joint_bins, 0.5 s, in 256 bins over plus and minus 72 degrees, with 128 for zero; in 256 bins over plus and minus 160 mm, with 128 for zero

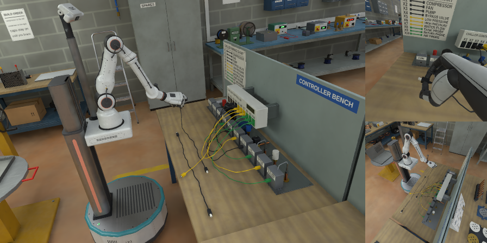R joints -14 16 143 8 -40 48, 574 180 111, 28 45 -85, 95 -22 20, 2, tips 25 50 154, 26 83 156, 9 64 88, -14 61 79, -31 60 72. Torso joints 546. Base. Camera 284 -1569 912, 14 87 -47, 97 -22 -11

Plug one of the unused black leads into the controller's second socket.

123 118 133 182 108 106 0 128 132 126 129 124 126 128 128 128 128 128 128 128 128 128 128 128 128 128
